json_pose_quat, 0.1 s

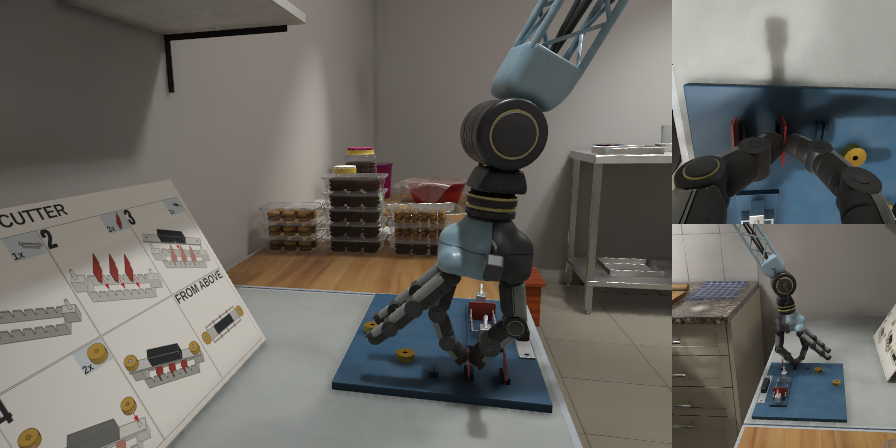R 741 -17 52, 10 -4 -99, 91 -40 10, 0, tips 0 -12 176, 30 121 160, 0 10 179, -30 122 159. Camera 1005 537 334, -16 -97 -19, -99 17 -2
{"arm": {"position": [0.741, -0.017, 0.052], "rotation": [0.044, 0.837, 0.545, 0.028], "gripper": 0.000, "thumb": [0.000, -0.012, 0.176], "index": [0.030, 0.121, 0.160], "middle": [0.000, 0.010, 0.179], "ring": [-0.030, 0.122, 0.159]}}

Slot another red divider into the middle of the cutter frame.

{"arm": {"position": [0.741, -0.017, 0.051], "thumb": [0.000, -0.003, 0.171], "index": [0.030, 0.117, 0.164], "middle": [0.000, -0.005, 0.171], "ring": [-0.030, 0.116, 0.164]}}
